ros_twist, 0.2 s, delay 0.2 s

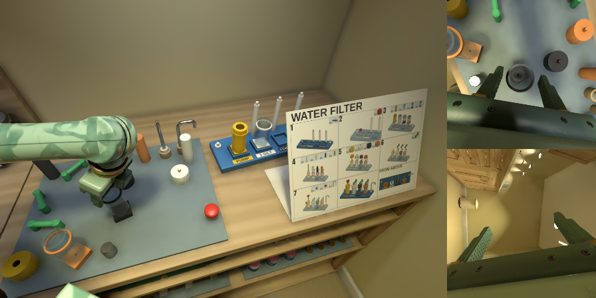R -191 -203 744, -79 54 29, 0 -47 88, 110. L 320 391 980, -2 40 -91, 100 5 0, 63. Base. Camera 127 27 1425, 67 23 -71, 33 -94 0

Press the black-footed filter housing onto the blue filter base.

right_twist: {linear: {x: 0.000, y: 0.000, z: 0.000}, angular: {x: 0.00, y: 0.00, z: 0.00}}
right_gripper: {position: 0.110}
left_twist: {linear: {x: -0.003, y: 0.000, z: -0.004}, angular: {x: 0.00, y: 0.00, z: 0.00}}
left_gripper: {position: 0.033}
cmd_vel: {linear: {x: 0.000, y: 0.000}, angular: {z: 0.00}}
